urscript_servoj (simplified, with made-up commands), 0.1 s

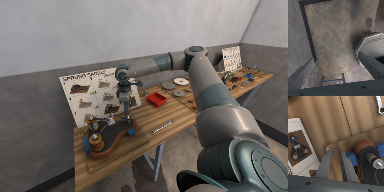R joints 111 49 -112 113 -80 79 8, 552 -263 40, 0 0 -100, -81 59 0, 26. L joints 111 85 -79 121 110 -115 32, 385 488 186, 0 -1 -100, -16 -99 1, 128. Torso joints 575. Base. Head -38 35. Camera 124 -54 488, 64 -51 -57, -62 -79 0
right: servoj([1.9327, 0.8465, -1.9516, 1.9791, -1.3911, 1.3787, 0.1323])
right: rq_move(204)
left: servoj([1.9307, 1.4768, -1.3791, 2.1132, 1.9125, -2.0106, 0.5620])
left: rq_move(0)
set_torso([0.575])
set_base([0.000, 0.000, 0.0000])
set_head([-0.6678, 0.6027])

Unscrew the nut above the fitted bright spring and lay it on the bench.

right: servoj([2.0545, 0.8070, -1.9469, 1.9486, -1.2698, 1.4358, 0.6023])
left: servoj([1.9299, 1.4775, -1.3798, 2.1135, 1.9115, -2.0094, 0.5612])
set_base([0.000, 0.000, 0.0002])
set_head([-0.6667, 0.6027])
